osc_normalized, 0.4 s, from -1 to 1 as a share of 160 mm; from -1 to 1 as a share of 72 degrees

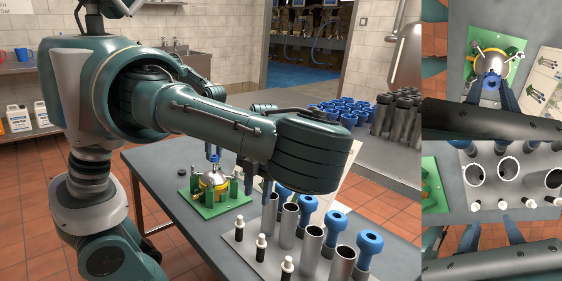R 300 -280 184, 0 0 -100, 17 -99 0, 44. L 357 1 163, 0 0 -100, 100 0 0, 31. Base. Camera -132 -722 601, 50 76 -40, 84 -55 1

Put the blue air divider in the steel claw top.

[0.000, 0.000, 0.000, 0.000, 0.000, 0.000, 0.20, 0.008, -0.006, -0.075, 0.007, 0.002, 0.000, 1.00, 0.000, 0.000, 0.000]
